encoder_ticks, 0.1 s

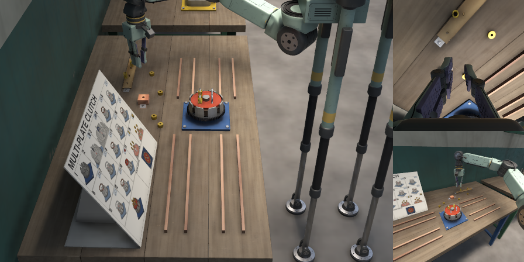R joints 37 107 -82 82 -73 101 -86, 778 63 120, -1 0 -100, -72 -70 1, 20. Torso joints 583. Base. Camera 535 1713 1052, 2 -80 -60, -100 -2 -1
2468,3267,1119,2984,1215,3192,1069,20,583,0,0,2048

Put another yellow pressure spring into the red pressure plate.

2456,3253,1082,2885,1182,3180,1073,20,583,0,0,2048
